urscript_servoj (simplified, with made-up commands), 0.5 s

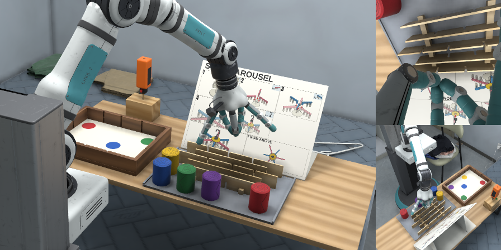R joints 26 28 96 -12 46 -40, 588 -298 496, 10 -22 -97, 93 37 2, 3, tips 0 -9 141, 106 -35 135, 7 6 143, -7 6 143, -106 -35 135. Torso joints 600. Camera -841 -644 1257, 84 29 -46, 35 -93 6
servoj([0.4508, 0.4800, 1.6780, -0.2174, 0.7988, -0.6916])
rq_move(251)
set_thumb([0.000, -0.009, 0.141])
set_index([0.106, -0.035, 0.135])
set_middle([0.007, 0.006, 0.143])
set_ring([-0.007, 0.006, 0.143])
set_little([-0.106, -0.035, 0.135])
set_torso([0.600])

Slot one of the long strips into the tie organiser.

servoj([0.4519, 0.5956, 1.6238, -0.0354, 0.6057, -0.4369])
rq_move(224)
set_thumb([0.000, -0.018, 0.146])
set_index([0.113, -0.037, 0.129])
set_middle([0.010, 0.014, 0.146])
set_ring([-0.010, 0.014, 0.146])
set_little([-0.113, -0.037, 0.129])
